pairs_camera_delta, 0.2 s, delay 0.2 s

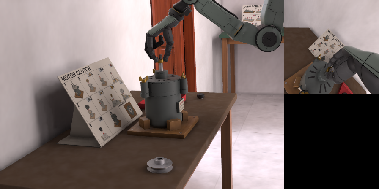R 70 -145 1602, 7 97 25, -99 5 9, 16, tips 20 37 149, 31 72 150, 8 73 150, -14 51 67. Camera 539, -7 -97 -24

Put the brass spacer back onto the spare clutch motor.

position x=+2 y=+33 z=+8 rotation rx=+0.0 ry=+0.0 rz=+0.1 grip=-15 thumb thumb_x=+1 thumb_y=+12 thumb_z=-3 index index_x=-1 index_y=-7 index_z=-2 middle middle_x=+0 middle_y=-4 middle_z=-1 ring ring_x=+0 ring_y=-1 ring_z=+1
